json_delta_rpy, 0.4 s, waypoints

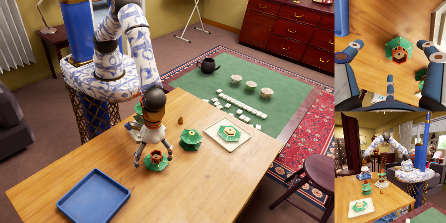R 541 -172 82, 1 -5 -100, -1 100 -5, 127, tips 0 -72 147, 62 36 147, -62 36 147. Base. Camera 930 -557 757, -49 59 -64, 73 68 5

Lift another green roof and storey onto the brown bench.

{"arm": {"position": {"x": -53.8, "y": -3.1, "z": 74.0}, "rotation": {"roll": 5.2, "pitch": 0.2, "yaw": 7.5}, "thumb": {"thumb_x": 0.0, "thumb_y": 0.1, "thumb_z": 0.0}, "index": {"index_x": 0.0, "index_y": -0.2, "index_z": 0.1}, "middle": {"middle_x": 0.0, "middle_y": 0.4, "middle_z": 0.2}}, "base": {"forward": 0.0, "left": 0.1, "turn_left": 0.0}}
